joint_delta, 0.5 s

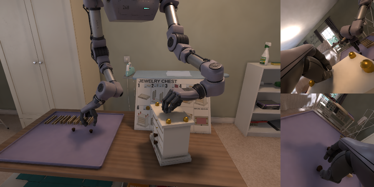R joints -23 -5 84 -36 -84 133, 158 -335 883, 0 0 -100, -54 -84 0, 30, tips 15 24 124, 22 69 125, 5 69 125, -11 40 67, -27 38 60. L joints 32 -10 45 62 -94 -105, 453 -46 1029, -16 -56 -82, 23 78 -58, 0, tips 16 -41 124, 21 -56 126, 5 -56 125, -12 -56 122, -30 -58 110. Torso joints 734. Base. Camera 953 -409 1329, -85 40 -35, 44 90 -2

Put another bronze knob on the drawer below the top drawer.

R518505441503533525501t500500500i500501500r500500500l500500500 L502500486497508489531t492531503i500501499m500500500r500500500l500500500 B500500500
